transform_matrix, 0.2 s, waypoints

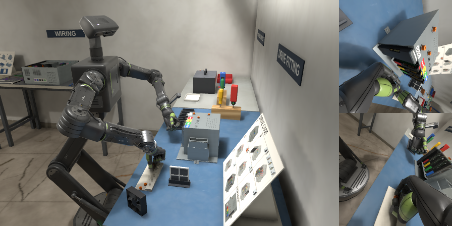R 321 -293 1, 0 0 -100, 26 97 0, 1, tips 18 35 105, 19 58 107, 6 43 71, -10 40 63, -21 39 57. L 408 -64 111, -1 -100 4, -53 4 85, 0, tips 15 -44 124, 21 -54 125, 4 -51 125, -13 -51 121, -28 -53 109. Base. Camera 457 -1319 676, -5 93 -37, 100 4 -3
right matrix: -0.967 0.257 0.000 0.321 0.257 0.966 0.004 -0.293 0.001 0.004 -1.000 0.001; gripper: 0.001; thumb: 0.018 0.035 0.105; index: 0.019 0.058 0.107; middle: 0.006 0.043 0.071; ring: -0.010 0.040 0.063; little: -0.021 0.039 0.057
left matrix: 0.846 -0.533 -0.015 0.408 0.010 0.043 -0.999 -0.064 0.533 0.845 0.042 0.111; gripper: 0.000; thumb: 0.015 -0.044 0.124; index: 0.021 -0.054 0.125; middle: 0.004 -0.051 0.125; ring: -0.013 -0.051 0.121; little: -0.028 -0.053 0.109
base: 0.000 0.000 0.000

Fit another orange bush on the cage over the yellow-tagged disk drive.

right matrix: -0.963 0.270 0.003 0.321 0.271 0.963 0.004 -0.292 -0.002 0.005 -1.000 0.010; thumb: 0.018 0.036 0.105; index: 0.019 0.055 0.106; middle: 0.006 0.044 0.068; ring: -0.010 0.041 0.060; little: -0.020 0.040 0.055
left matrix: 0.849 -0.529 -0.016 0.408 0.005 0.038 -0.999 -0.063 0.529 0.848 0.035 0.111; thumb: 0.015 -0.047 0.123; index: 0.021 -0.051 0.125; middle: 0.004 -0.050 0.125
